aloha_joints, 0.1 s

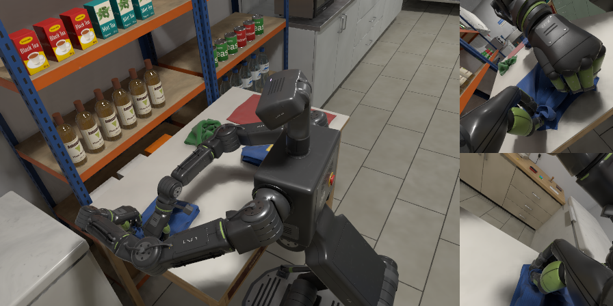R joints 77 -10 -91 69 75 -51 3, 421 243 840, 0 -2 -100, 22 98 -2, 0, tips 14 37 123, 21 49 125, 2 48 126, -13 47 121, -28 49 109. L joints 70 35 -65 49 112 -88 -92, 552 229 844, -1 -10 -99, 20 98 -10, 1, tips 16 -39 125, 22 -55 126, 4 -56 125, -13 -49 121, -28 -51 109. Torso joints 374. Base. Camera -228 754 1872, 41 -65 -64, -88 -46 -10
[1.214, 0.602, -1.143, 0.852, 1.956, -1.544, -1.602, 0.01, 0.016, -0.039, 0.125, 0.022, -0.055, 0.126, 0.004, -0.056, 0.125, -0.013, -0.049, 0.121, -0.028, -0.051, 0.109, 1.338, -0.174, -1.591, 1.211, 1.311, -0.882, 0.058, 0.00, 0.014, 0.037, 0.123, 0.021, 0.049, 0.125, 0.002, 0.048, 0.126, -0.013, 0.047, 0.121, -0.028, 0.049, 0.109, 0.374, 0.000, 0.000, 0.000]

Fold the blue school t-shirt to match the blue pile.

[1.224, 0.612, -1.137, 0.885, 1.955, -1.548, -1.571, 0.00, 0.020, -0.074, 0.106, 0.019, -0.035, 0.116, 0.005, -0.045, 0.120, -0.013, -0.050, 0.122, -0.027, -0.051, 0.109, 1.354, -0.159, -1.579, 1.239, 1.314, -0.897, 0.072, 0.00, 0.020, 0.069, 0.107, 0.019, 0.029, 0.115, 0.005, 0.037, 0.120, -0.013, 0.048, 0.121, -0.028, 0.049, 0.109, 0.374, 0.000, 0.000, 0.000]
